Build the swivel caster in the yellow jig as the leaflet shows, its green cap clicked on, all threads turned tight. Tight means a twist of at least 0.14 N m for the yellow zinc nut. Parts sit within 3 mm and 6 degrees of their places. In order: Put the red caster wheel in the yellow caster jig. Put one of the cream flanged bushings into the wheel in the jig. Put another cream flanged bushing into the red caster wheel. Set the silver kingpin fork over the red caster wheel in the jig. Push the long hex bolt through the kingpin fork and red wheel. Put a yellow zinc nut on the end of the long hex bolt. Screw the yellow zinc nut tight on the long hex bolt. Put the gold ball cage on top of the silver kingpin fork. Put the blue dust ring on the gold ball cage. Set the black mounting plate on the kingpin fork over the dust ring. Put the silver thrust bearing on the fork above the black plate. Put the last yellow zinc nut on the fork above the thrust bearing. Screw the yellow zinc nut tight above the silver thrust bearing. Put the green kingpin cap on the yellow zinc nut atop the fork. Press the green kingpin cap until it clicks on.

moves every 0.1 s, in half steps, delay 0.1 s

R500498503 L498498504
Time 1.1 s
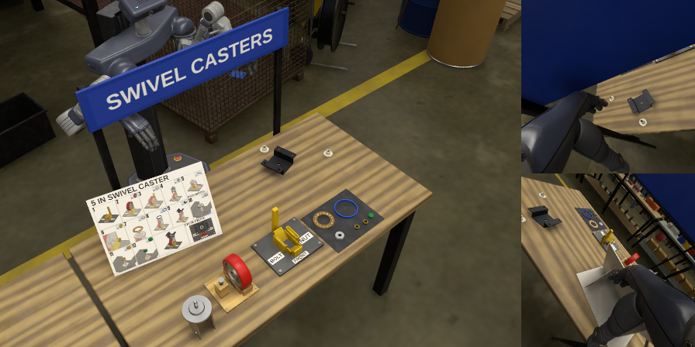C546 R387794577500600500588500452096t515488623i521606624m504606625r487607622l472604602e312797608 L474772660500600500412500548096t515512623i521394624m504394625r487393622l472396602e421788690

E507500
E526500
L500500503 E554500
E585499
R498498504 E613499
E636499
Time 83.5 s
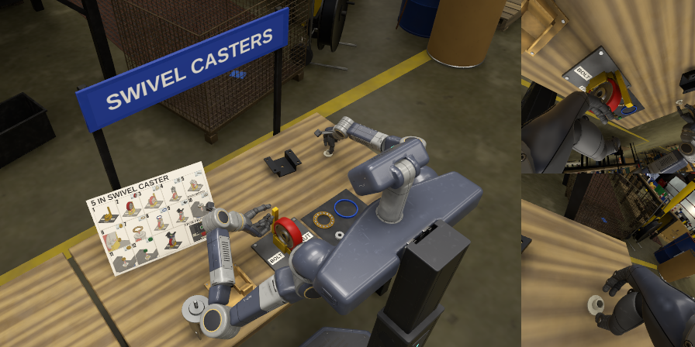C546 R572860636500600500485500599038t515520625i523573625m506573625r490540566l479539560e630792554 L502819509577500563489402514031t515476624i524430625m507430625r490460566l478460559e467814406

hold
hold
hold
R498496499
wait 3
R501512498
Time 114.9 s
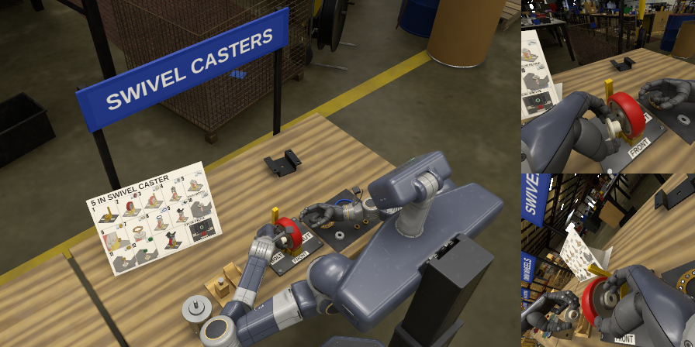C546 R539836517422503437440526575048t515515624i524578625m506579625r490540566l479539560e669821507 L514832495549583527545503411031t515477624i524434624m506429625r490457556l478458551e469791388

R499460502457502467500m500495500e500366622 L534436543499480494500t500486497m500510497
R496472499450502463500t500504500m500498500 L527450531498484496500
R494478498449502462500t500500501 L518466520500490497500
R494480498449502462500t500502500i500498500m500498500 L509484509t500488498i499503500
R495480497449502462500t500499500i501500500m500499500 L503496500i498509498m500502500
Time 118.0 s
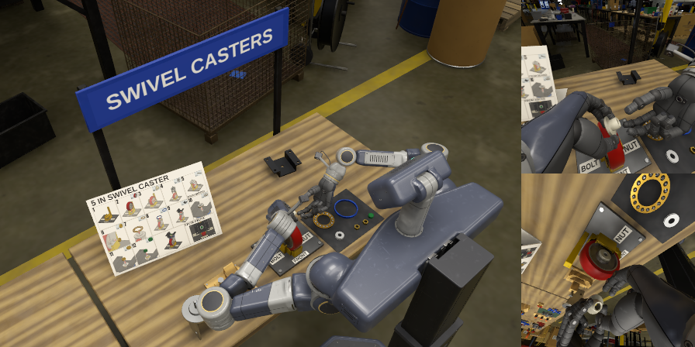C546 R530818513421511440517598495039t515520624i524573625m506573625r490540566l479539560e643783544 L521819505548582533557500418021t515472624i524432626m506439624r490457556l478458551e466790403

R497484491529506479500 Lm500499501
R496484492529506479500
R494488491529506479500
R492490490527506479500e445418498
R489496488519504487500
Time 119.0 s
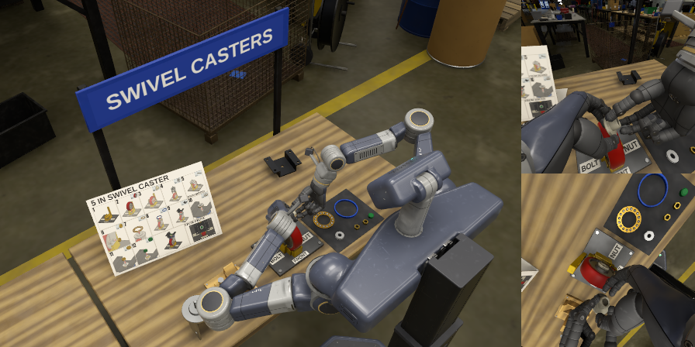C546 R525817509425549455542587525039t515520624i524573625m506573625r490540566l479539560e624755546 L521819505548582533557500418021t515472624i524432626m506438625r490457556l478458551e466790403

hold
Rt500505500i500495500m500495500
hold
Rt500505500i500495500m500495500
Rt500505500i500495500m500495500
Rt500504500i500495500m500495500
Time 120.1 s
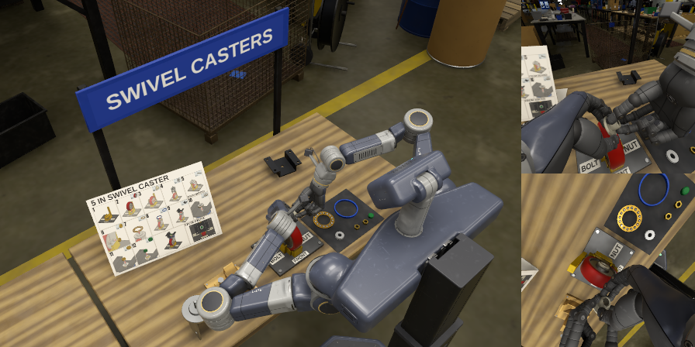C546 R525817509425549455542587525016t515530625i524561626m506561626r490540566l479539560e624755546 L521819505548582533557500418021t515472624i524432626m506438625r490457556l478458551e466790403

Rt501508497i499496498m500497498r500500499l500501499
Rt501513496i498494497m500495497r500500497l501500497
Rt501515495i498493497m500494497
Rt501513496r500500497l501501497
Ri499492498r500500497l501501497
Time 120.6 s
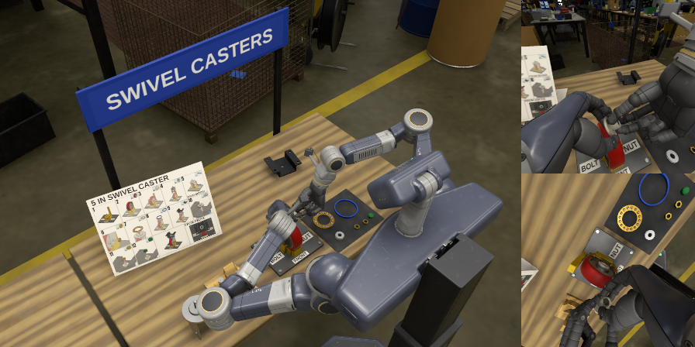C546 R524817509425549455542587525014t515532624i524561625m506561625r490540563l479539557e624755546 L521819505548582533557500418021t515472624i524432626m506438625r490457556l478458551e466790403

Rr500500497
Rr500500497l500500498
Lt502492498i498509498
Rr500501497l500500498 Lt500498500i500502500
Lt500501500i500499500m500499500
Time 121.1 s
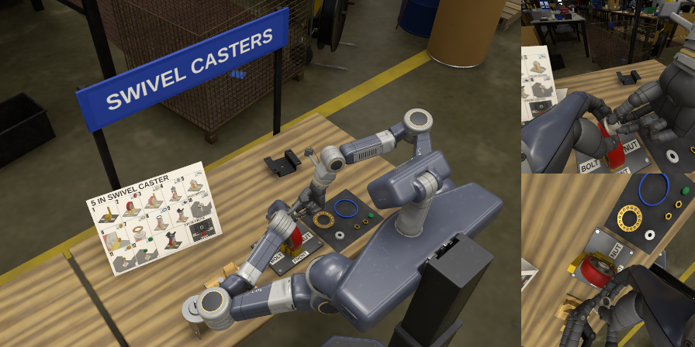C546 R525817509425549455542587525014t515532624i524560626m506561625r490540560l479540554e624755546 L521819505548582533557500418022t515472624i524432626m506438625r490457556l478458551e466790403

Lt500502500i500498500m500497500
Rr499501498l500501499 Lt500503500i500496500m500496500
Lt500505500i500495500m500492501r500501501l500500501
Lt500513500i499487499m500482500r500502504l500502504
Lt500513500i499484498m500478500r500501503l501503504
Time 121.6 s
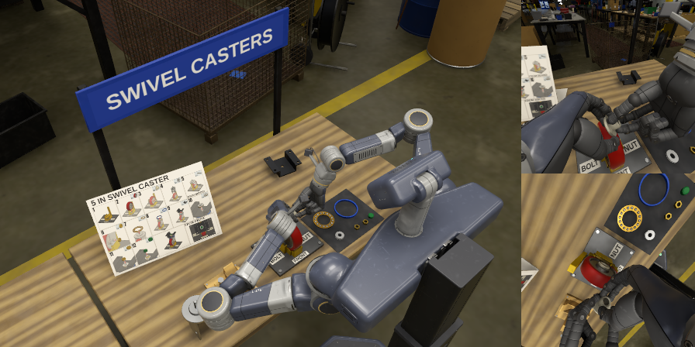C546 R524817509425549455542587525014t515532624i524560626m507561625r490541557l478541552e624755546 L521819505548582533557500418032t515477624i525427626m506433625r490458556l478458551e466790403

Rr500502499l500501499 Li499486498m500480499r500501507l500501504
Li500497500m500494500r500501505l500500502
Li500503500m500502500r500500504l500500502
Li500505501m500506501r500500502
L498494496r500500502l501500502
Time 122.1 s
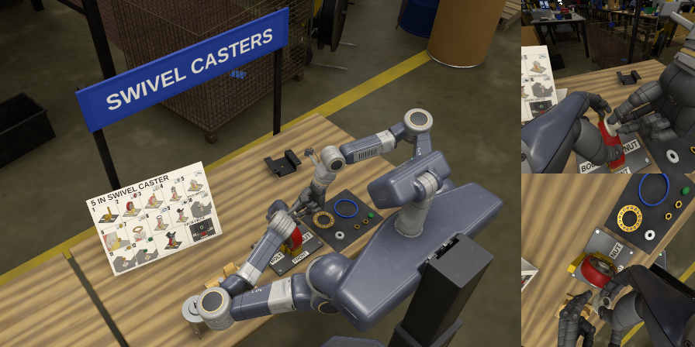C546 R525817509425549455542587525014t515532624i524560626m507561625r490543556l478542551e624755546 L521819505548582533557500418058t515489624i524416625m506415625r490459564l478460556e466790403

L488478489
L477468481501496491500l500500502
L467482474505490469500l500500502
L465498470510486451500e535558408
L463506469511484442500e548568404
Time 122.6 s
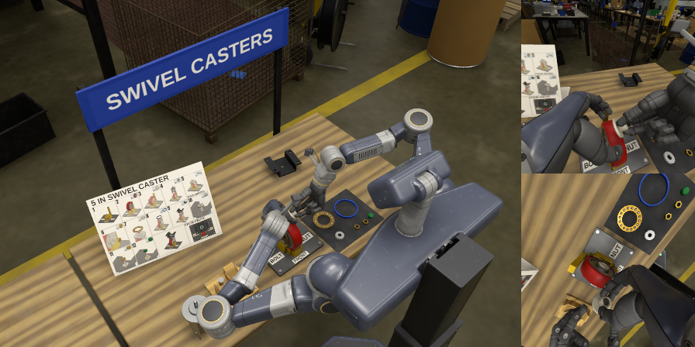C546 R525817509425549455542587525014t515532624i524560626m507561625r490543556l478542551e624755546 L516814501558572537560493421056t515489624i523417625m506418625r490459566l478461559e470795388

R501500498499500502500 L468510475513482439500e559574422
R503502500490498508500 L485516490513482439500e562580446
R504504501481498513500 L504520501512482440500e562580470
R505504503479498517500 L514522508511484442500e563576483
R506504502479496517500 L518522510509486448500
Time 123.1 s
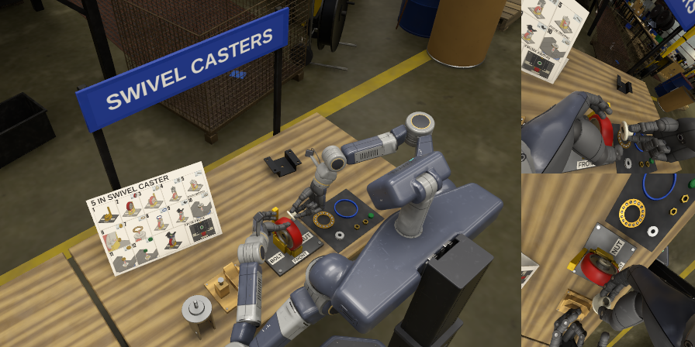C546 R525818509422537449534593515014t515532624i524560626m507561625r490543556l478542551e630764547 L512817499580520557560463429056t515489624i523417625m506418625r490459566l478460559e487817374

R503504500479496517500 L515516506506488460500
R501506498479498517500 L510510502504492473500
R502506497477498516500 L504504501504496488500
R503504500477496516500
R503504500480496515500 L501500498
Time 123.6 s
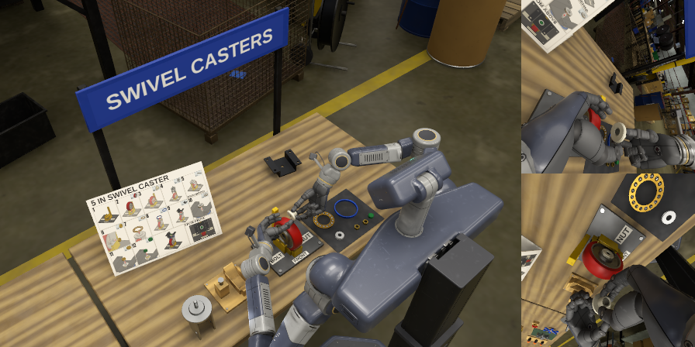C546 R525818509420515442520598497014t515532624i524560626m507561625r490543556l478542551e638783546 L514819500578500563555453431056t515489624i523417625m506418625r490459566l478460559e496825373

R503504500485498511500
R502500497493500507500
hold
R501500498
hold
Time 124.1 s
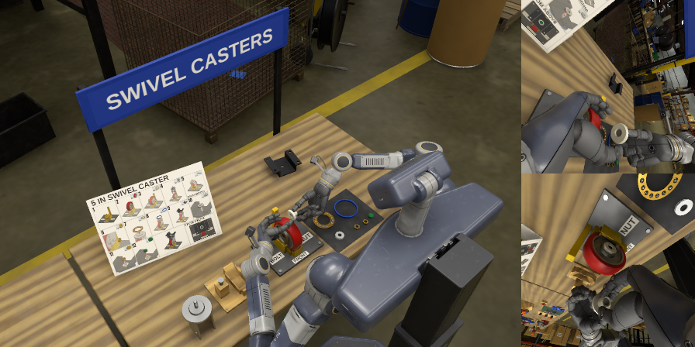C546 R525818508420503440513598488014t515532624i524560626m507561625r490543556l478542551e640789544 L514819500578500563555453431056t515489624i523417625m506418625r490459566l478460559e496825373

L504498501501502498500
L516500509505502493500
L523500516507504490500
L523500516506502492500
L520500514
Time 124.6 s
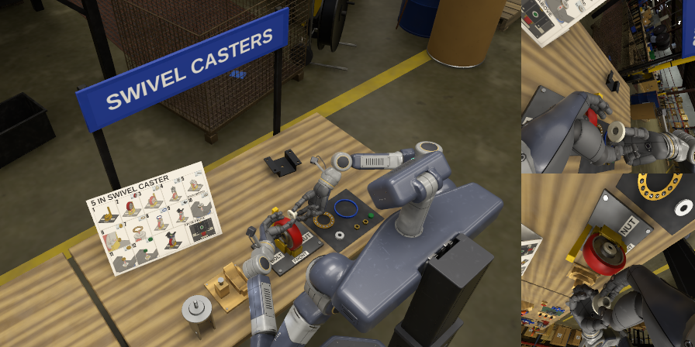C546 R525819509420503440513598488014t515532624i524560626m507561625r490543556l478542551e640789544 L518819503579494561551453428056t515489624i523417625m506418625r490459566l478460559e497828377

L514498508501500498500
L509498504
Rt502512497i498492497m499494498
hold
hold
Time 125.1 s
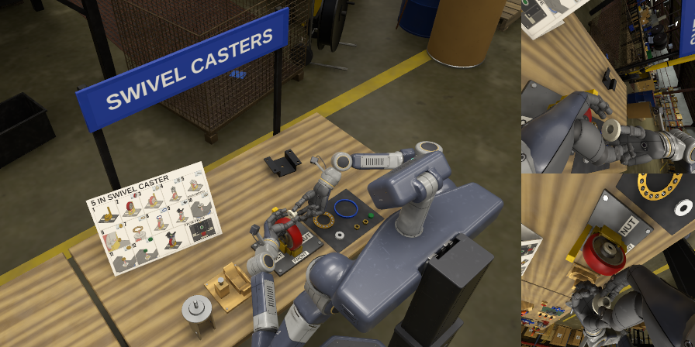C546 R525819509420503440513598488014t515531624i524560625m506560625r490543556l478542551e640789544 L520819505579492561551453428056t515489624i523417625m506418625r490459566l478460559e497829378

Lt500495500i500505500m500505500
hold
Lt500495500i500505500m500505500
Lt500496500i500505500m500505500
Lt500496500i500505500m500505500
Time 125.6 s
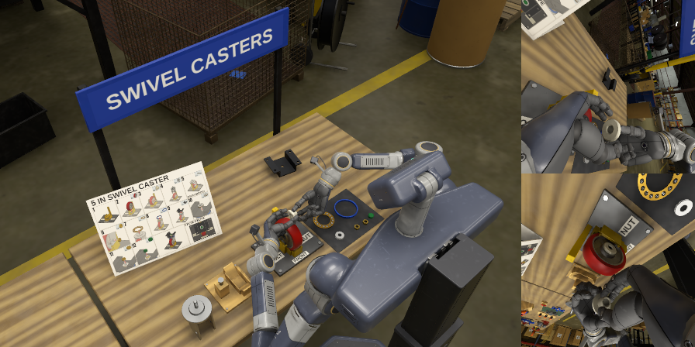C546 R525819509420503440513598488014t515531624i524560625m506560625r490543556l478542551e640789544 L520819505579492561551453428046t515484624i523423626m506423625r490459566l478460559e497828378

Lt500496500i500505500m500505500
Lt500496500i500505500m500505500
Lt500496500i500505500m500505500
Lt499500500i500505500m501500500
Lt500499500i500501500m500502499
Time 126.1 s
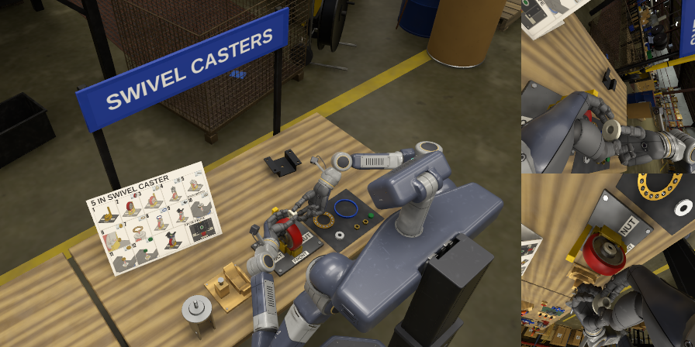C546 R525819509420503440513598488014t515531624i524560625m506560625r490543556l478542551e640789544 L520819505579492561551453428035t515480624i524430626m506429626r490459566l478460559e497828378

Rt501514496m500496499 Lt500493499i500503499m500504498r500500499l501500499
Lt501487498i499505499m500507498r500500497l501500497
Rt501509498i499495499m500497499 Lt501487497i499506498
Rt501502500i500499500m500499500 Lt501487497i499507498m500508498r500500497
Rt500498500i500501500m500501499 Lr500500497l500500498
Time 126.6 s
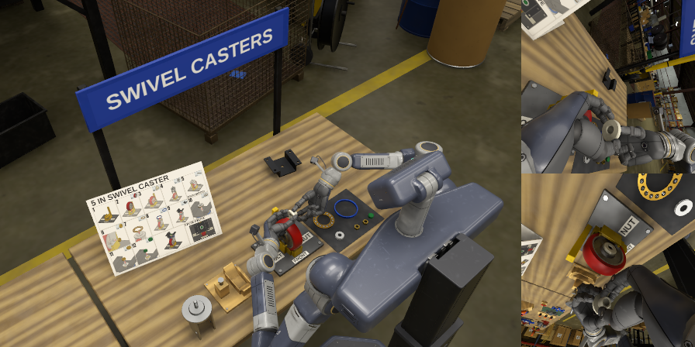C546 R525819509420503440513598488015t515531624i524561626m506560625r490543556l478542551e640789544 L520819505579492561551453428033t515479624i524431625m506429625r490459563l479460557e497828378

Rt500497500i500502500m500502500 Lt501487498l500500498
Rt500497500i500503500m500504500 Lr500500497l500499498
Rt500495500i500506500m500506500r500499501l500500501 Lt501486498r500500497l500499498
Ri500507500m500507500r500498504l500498504 Lt502485497l500499498
Rl500499503 Lr500499497l500499498
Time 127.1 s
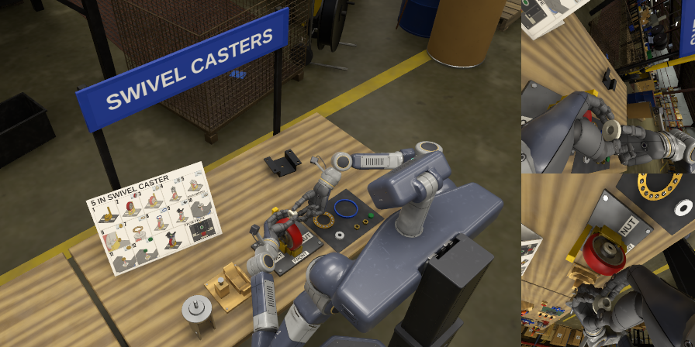C546 R525819509420503440513598488024t515526625i524565626m506565625r490543556l478542551e640789544 L520819505579492561551453428033t515479624i524431625m506430625r490460559l479459554e497828378

Rr500499506l501498505 Ll500499498
Rm501501500l501500503
R508498503l500500503
R525498517r500500502l500500502e521494495 Lt500485497r499498499l500500499
R541502529505498503500t500495500i500505500m500505500r500500502 L499500494
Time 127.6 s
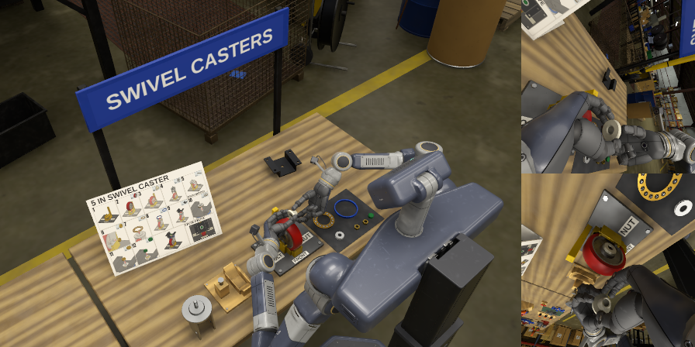C546 R526819510420503440513598488030t515524624i524569626m506569625r490541563l478540557e643789544 L520819505579492561551453428033t516479624i524431625m506430625r490459556l478458551e497829378

R544512531519498515500t500491500i500509500m500509500r500500502 L484506484500500503500
R537522524534498528500r500500502l501500501 L470518477501500506500
R522530510546496535500 L463544479504500512500
R510534502551496538500r500499501e544542462 L461570485507498517500
R506534499552498541500l500499501e543548457 L465586490508498520500
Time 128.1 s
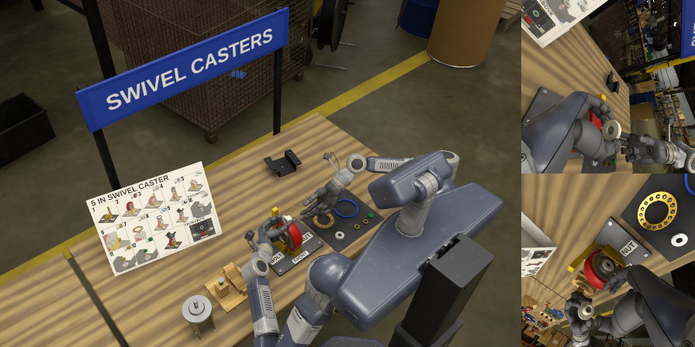C546 R535824516421503439491598517048t515516624i524578626m507578625r490541566l479540559e657797535 L513826501579496561554458427033t516479624i524431625m506430625r490457556l478458551e505832374

R507534497552498541500e539558447 L475590497511500522500
R508532499552496541500e535566436 L488586504515500520500
R509532501550496540500e529570427 L500574510515500518500
R507532500549498539500e522574420 L510550514511500512500
R508532499546498535500e508588401 L514528512505500506500e510510514
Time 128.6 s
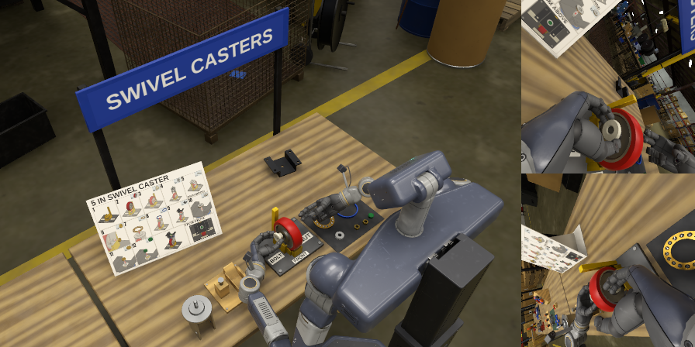C546 R537834516422502438455568558048t515515624i524578626m507578625r490540566l478539560e666816516 L509849502579502562560477424033t516479624i524431625m506430625r490457556l478458551e520841381

R505538496545498534500e490596381 L508514506e496500502
R499544494543496533500e469590376 Le496498499
R491548489538496529500e458568403
R483552483528498519500e463542445
R478544480518500510500e475522480
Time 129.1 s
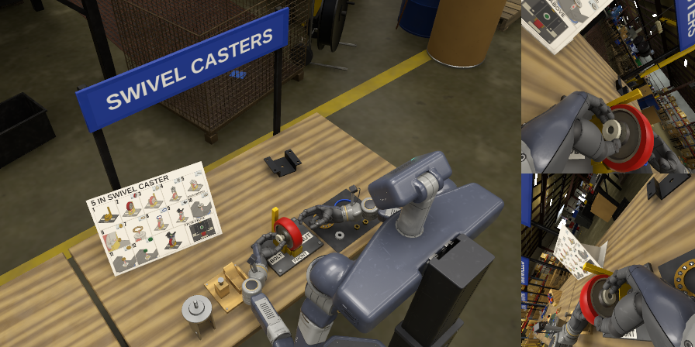C546 R536845515422501437440526575048t515515624i524578626m507578625r490540566l478539560e659837488 L510851504579503562561479424033t516479624i524431625m506430625r490457556l478458551e520841381

R478522480e488508504 L501498498502500501500
R484504484e495500511
R496498492500500500500e499498509
R501498496
hold
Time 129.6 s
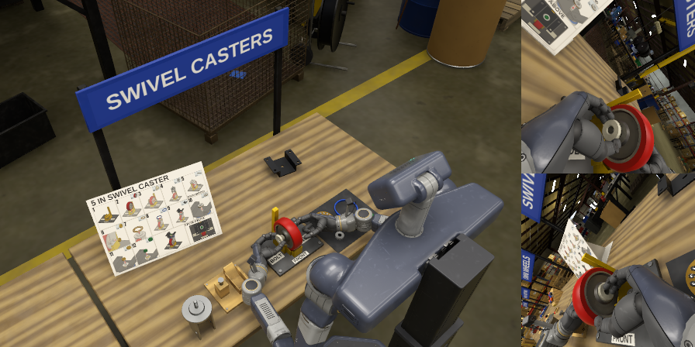C546 R532850511422502437439521576048t515515624i524578626m507578625r490540566l478539560e658838489 L510851504579503562561479423033t516479624i524431625m506430625r490457556l478458551e520842381

hold
L507500505
L511502508501498498500
Ri500500499 L515500510
L515500510500500500500
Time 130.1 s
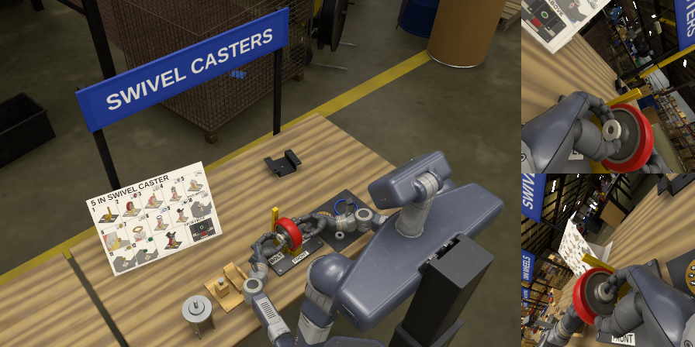C546 R532850511422502437439521577048t515515624i524578626m507578625r490540566l478539560e658838489 L511851505578502563562479424033t516479624i524431625m506430625r490457556l478458551e521842382

L511500508
hold
hold
Ri500500501 Lt500488498i500504500m500505499
Lt500496500i500501500m500502500
Lt500501500i500499500m500499500
